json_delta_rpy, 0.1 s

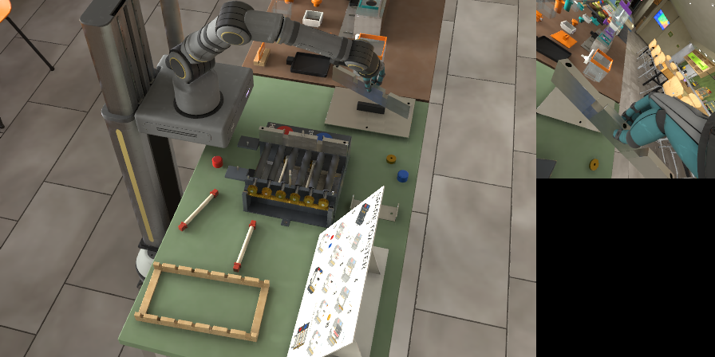R 555 82 260, 1 0 -100, 40 92 1, 9, tips 13 30 104, 17 51 105, 3 51 105. Base. Camera 668 -1268 1458, -19 61 -77, 96 27 -3

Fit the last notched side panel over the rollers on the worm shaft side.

{"arm": {"position": {"x": -7.0, "y": -11.9, "z": 0.5}, "rotation": {"roll": 0.0, "pitch": 0.2, "yaw": -6.8}, "grip": 0.00}}
